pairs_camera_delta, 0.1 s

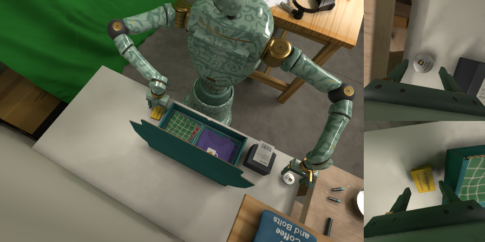R -136 -67 1144, -12 55 83, 93 36 -9, 72. L 538 272 1013, -9 57 82, -88 -43 19, 79. Base. Camera 1864, 2 -39 -92

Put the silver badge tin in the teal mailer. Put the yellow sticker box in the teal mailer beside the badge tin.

R: position x=+0 y=+2 z=+4 | L: position x=+0 y=+3 z=+5 | base forward=+0 left=+0 turn_left=+0.0
